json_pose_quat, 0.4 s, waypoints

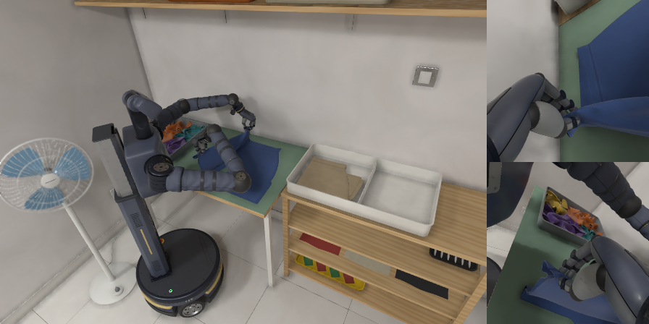R 291 76 951, -11 15 -98, -34 92 18, 2, tips 15 35 123, 22 52 125, 5 52 125, -13 47 121, -28 49 110. L 650 289 871, -8 10 -99, -86 49 12, 2, tips 17 -32 125, 22 -49 125, 4 -48 126, -13 -47 122, -28 -49 109. Base. Camera 107 -1300 1880, 23 77 -60, 93 -35 -9
{"right": {"position": [0.291, 0.076, 0.951], "rotation": [0.040, 0.179, -0.980, -0.083], "gripper": 0.002, "thumb": [0.015, 0.035, 0.123], "index": [0.022, 0.052, 0.125], "middle": [0.005, 0.052, 0.125], "ring": [-0.013, 0.047, 0.121], "little": [-0.028, 0.049, 0.110]}, "left": {"position": [0.650, 0.289, 0.871], "rotation": [0.008, 0.501, -0.863, -0.065], "gripper": 0.002, "thumb": [0.017, -0.032, 0.125], "index": [0.022, -0.049, 0.125], "middle": [0.004, -0.048, 0.126], "ring": [-0.013, -0.047, 0.122], "little": [-0.028, -0.049, 0.109]}, "base": [0.000, 0.000, 0.000]}

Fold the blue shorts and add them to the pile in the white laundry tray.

{"right": {"position": [0.322, 0.031, 0.958], "rotation": [0.058, 0.189, -0.973, -0.117], "gripper": 0.000, "thumb": [0.016, 0.047, 0.120], "index": [0.021, 0.044, 0.122], "middle": [0.004, 0.049, 0.123]}, "left": {"position": [0.666, 0.265, 0.874], "rotation": [0.010, 0.504, -0.860, -0.085], "gripper": 0.000, "thumb": [0.017, -0.050, 0.119], "index": [0.020, -0.040, 0.121], "middle": [0.004, -0.042, 0.123], "ring": [-0.013, -0.048, 0.122]}}
